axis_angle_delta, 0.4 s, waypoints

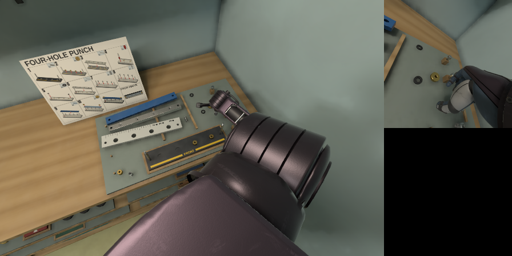R 324 -482 69, -4 -3 -100, 51 -86 1, 24, tips 12 14 105, 13 65 105, 6 37 62, -8 34 55, -18 33 50. Base. Head -48 60. Camera 94 -53 718, 33 -37 -87, -75 -67 0

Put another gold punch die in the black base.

position: -0.4 -5.5 -0.1; rotation: 0.09 -0.23 -0.97 26.0; gripper: 2.4; thumb: 0.0 0.0 0.0; index: 0.0 0.1 0.0; middle: 0.0 0.0 0.0; ring: 0.0 0.0 0.0; little: 0.0 0.0 0.0
head: 0.1 -0.1
